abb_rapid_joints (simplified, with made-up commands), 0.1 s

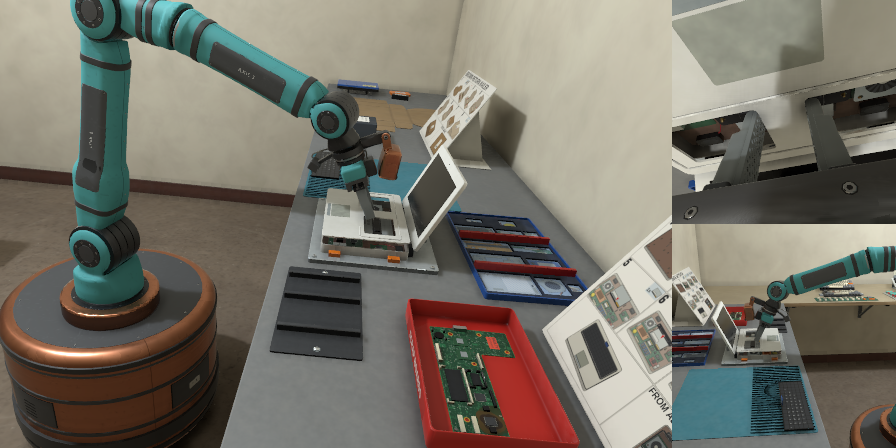R joints -55 3 107 8 46 -19, 449 588 46, 15 39 -91, -93 36 0, 35. Camera 1367 155 478, -84 33 -43, 32 94 9
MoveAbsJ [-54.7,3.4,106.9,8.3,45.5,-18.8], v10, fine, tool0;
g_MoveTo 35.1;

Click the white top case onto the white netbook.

MoveAbsJ [-54.5,3.5,107.1,8.3,45.1,-19.1], v50, fine, tool0;
g_MoveTo 25.4;
